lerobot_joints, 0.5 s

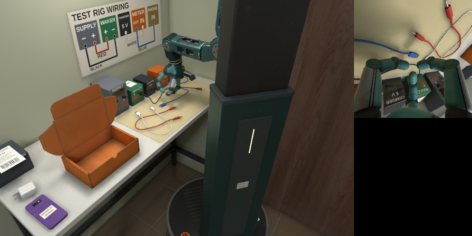R joints -35 -5 95 -14 -91 -81, 289 189 53, -17 40 -90, -39 81 44, 20, tips 0 -18 136, 16 9 137, -16 9 137. Torso joints 817. Base. Camera -744 390 641, 80 -20 -57, -24 -97 -1
{"j1.pos": -34.6, "j2.pos": -4.7, "j3.pos": 94.7, "j4.pos": -13.9, "j5.pos": -91.4, "j6.pos": -80.7, "grip.pos": 13, "thumb_x.pos": 0.0, "thumb_y.pos": -18.0, "thumb_z.pos": 136.5, "index_x.pos": 15.7, "index_y.pos": 9.0, "index_z.pos": 136.9, "middle_x.pos": -15.8, "middle_y.pos": 9.1, "middle_z.pos": 136.8, "t1.pos": 816.9, "forward.pos": 0.0, "left.pos": 0.0, "turn_left.pos": 0.0}

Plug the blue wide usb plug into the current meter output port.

{"j1.pos": -34.4, "j2.pos": -4.3, "j3.pos": 94.1, "j4.pos": -13.9, "j5.pos": -91.5, "j6.pos": -82.2, "grip.pos": 12, "thumb_x.pos": 0.0, "thumb_y.pos": -13.0, "thumb_z.pos": 142.5, "index_x.pos": 15.4, "index_y.pos": 8.9, "index_z.pos": 136.7, "middle_x.pos": -15.6, "middle_y.pos": 9.0, "middle_z.pos": 136.7, "t1.pos": 817.0, "forward.pos": 0.0, "left.pos": 0.0, "turn_left.pos": 0.0}
